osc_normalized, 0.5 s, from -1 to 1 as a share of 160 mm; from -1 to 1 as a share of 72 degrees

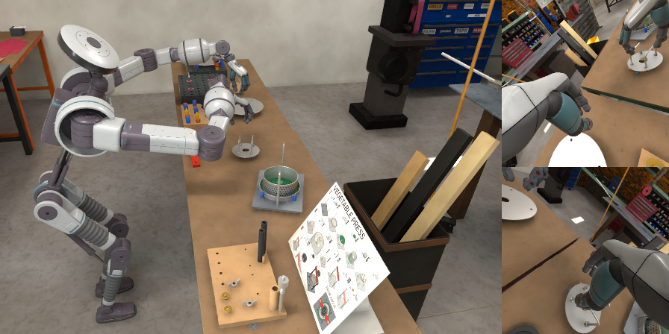R 794 118 143, 1 -3 -100, 99 13 0, 54, tips 21 20 153, 30 95 154, 6 95 154. L 883 415 193, 0 0 -100, -71 71 0, 16, tips 21 -40 153, 30 -76 155, 6 -76 155. Base. Camera 208 -1744 1107, 28 79 -54, 95 -32 3

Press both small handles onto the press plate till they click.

[0.064, -0.332, -0.105, 0.019, -0.004, -0.287, 0.09, 0.000, 0.000, 0.000, 0.000, 0.000, 0.000, 0.000, 0.000, 0.000, 0.000, 0.000, 0.000, 0.000, 0.000, 0.000, 0.73, 0.000, 0.000, 0.000, 0.000, 0.000, 0.000, 0.000, 0.000, 0.000, 0.000, 0.000, 0.000]
